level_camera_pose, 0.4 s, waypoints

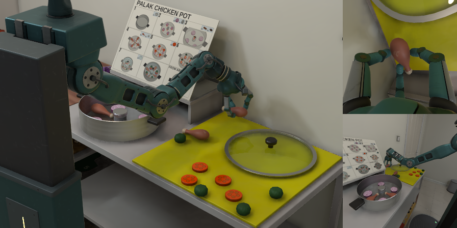R 248 898 1804, 28 94 18, -96 28 4, 43, tips 0 -31 152, 30 17 152, -21 12 150. Base. Camera 978, 0 46 89, 100 -1 0
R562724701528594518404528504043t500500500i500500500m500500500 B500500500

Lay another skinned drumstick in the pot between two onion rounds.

R533716680528594518405525516029t500510497i488488495m502500499
